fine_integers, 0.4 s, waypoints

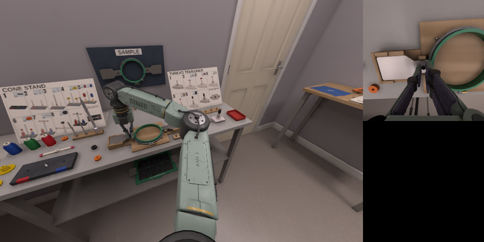R 699 339 38, 0 0 -100, 42 -91 0, 8. Base. Camera 243 10 481, 80 9 -59, 11 -99 0
69857,33929,3779,-30648,-6789,-44,835,0,0,0

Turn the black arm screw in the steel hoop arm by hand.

69830,34687,3777,-30307,8316,71,605,10,8,0
